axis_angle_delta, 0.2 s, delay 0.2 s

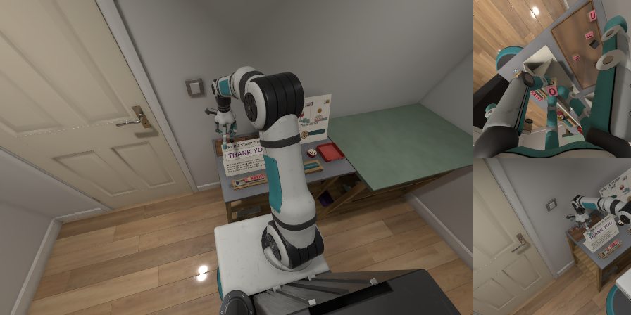R 625 78 215, -9 -3 -100, 3 -100 3, 21, tips 0 -18 147, 106 -34 135, 11 14 147, -11 16 147, -109 -35 133. Base. Camera 15 170 818, 59 -14 -80, -23 -97 0

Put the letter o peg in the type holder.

position: -7.8 -1.5 -1.2; rotation: 0.00 0.01 1.00 41.2; gripper: 0.6; thumb: 0.0 0.2 -0.1; index: 0.0 0.0 0.0; middle: -0.1 -0.2 -0.1; ring: 0.1 -0.1 -0.1; little: 0.0 0.0 0.0
